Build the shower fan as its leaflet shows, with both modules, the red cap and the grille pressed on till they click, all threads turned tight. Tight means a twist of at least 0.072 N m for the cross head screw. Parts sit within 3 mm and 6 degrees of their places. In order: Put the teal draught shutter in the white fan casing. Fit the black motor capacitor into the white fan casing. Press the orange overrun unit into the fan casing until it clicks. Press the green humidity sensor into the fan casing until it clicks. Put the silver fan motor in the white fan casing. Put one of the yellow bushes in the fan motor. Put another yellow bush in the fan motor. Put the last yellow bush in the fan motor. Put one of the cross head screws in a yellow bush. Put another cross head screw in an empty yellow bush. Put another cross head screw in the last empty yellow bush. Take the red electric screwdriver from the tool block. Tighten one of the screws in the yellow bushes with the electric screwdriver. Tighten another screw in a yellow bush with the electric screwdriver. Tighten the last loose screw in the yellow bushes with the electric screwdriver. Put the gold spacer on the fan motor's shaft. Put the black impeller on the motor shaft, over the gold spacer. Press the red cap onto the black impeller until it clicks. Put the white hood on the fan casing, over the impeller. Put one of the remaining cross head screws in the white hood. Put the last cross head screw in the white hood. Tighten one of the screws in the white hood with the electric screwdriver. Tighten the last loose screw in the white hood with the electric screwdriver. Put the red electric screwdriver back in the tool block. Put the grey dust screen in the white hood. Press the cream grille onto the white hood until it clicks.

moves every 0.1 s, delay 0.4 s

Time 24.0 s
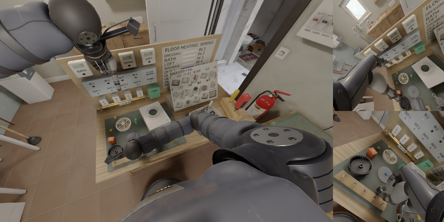C552 R452661308501600500454501589021t515521624i515572626m506543574r490540566l478539559e537610320 L452565338500600500545500411096t515512623i521394624m504394625r487393622l472396602e396531273 E473553

hold
Rt500504500i500495500
R500500500t500505500i500494500
Ri500494500
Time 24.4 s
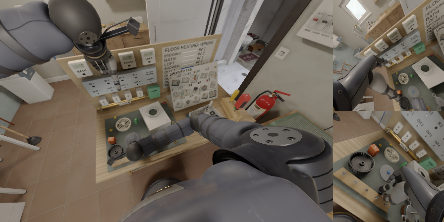C552 R452666308500600500454500589021t515521624i515572626m506543574r490540566l478539559e538612319 L452565338500600500545500411096t515512623i521394624m504394625r487393622l472396602e396531273 E473553

Rt500504500i500493500
Rt500504500i500494500
Rt500504500i500493499
Rt500501500i500497499
Rt500504499i501493498m500500499r500500499
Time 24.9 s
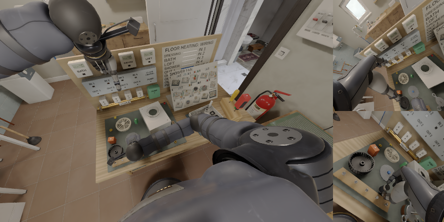C552 R452666308500600500454500589014t515526624i515567626m507543574r490540566l478539559e538612319 L452565338500600500545500411096t515512623i521394624m504394625r487393622l472396602e396531273 E473553

Rt501509497i502490497m500500497r500500497l501500498
Rt501512496i502488496
Rt501512497m500500497r500500497l501501497
Rm500500497r500500497
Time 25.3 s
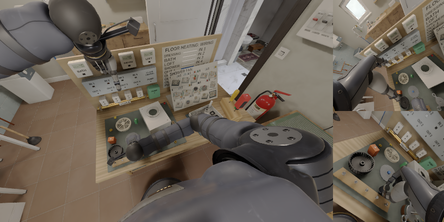C552 R452666309500600500454500589010t515528625i515562626m507543574r490540566l478539559e538612319 L452565338500600500545500411096t515512623i521394624m504394625r487393622l472396602e396531273 E473553

Rm500500497r500500497l500500498
Rt501512497m500500497r500500497l500500498
hold
R500498500m500500497r500501497l500501498
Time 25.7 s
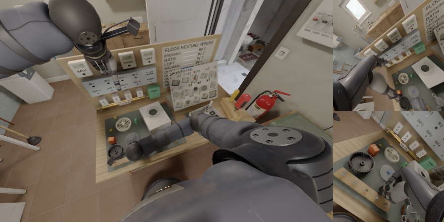C552 R452666308500600500454500589008t515528624i516560625m507543571r490540563l479540557e538612319 L452565338500600500545500411096t515512623i521394624m504394625r487393622l472396602e396531273 E473553

R501489501
R504478502m500500497r500501498l500501498
R512472507500501500500
R521472512500504500500m500501498r499501499l500501498e517489513
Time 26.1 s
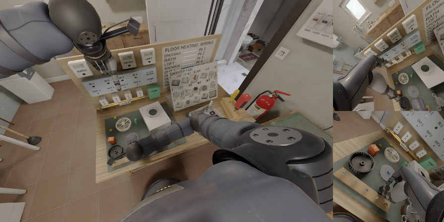C552 R452666308500600500454500589009t515528624i516560625m507544567r490540560l479540554e538612319 L452565338500600500545500411096t515512623i521394624m504394625r487393622l472396602e396531273 E473553

R525481516500510500500e518492509
R526492516500515500500e517499502
R533498520500518500500r500501499e523500500
R540499524500519500500e531498501
